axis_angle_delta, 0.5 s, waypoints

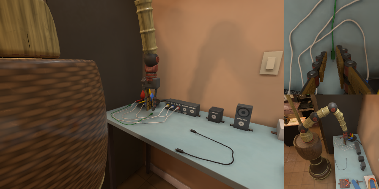R 598 -24 55, 0 0 -100, -3 100 0, 21. Base. Camera -72 -387 322, 82 52 -24, 54 -84 0

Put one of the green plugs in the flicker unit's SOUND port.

position: -0.2 0.1 -0.2; rotation: 0.79 0.58 -0.19 0.2
base: 0.0 0.0 0.0
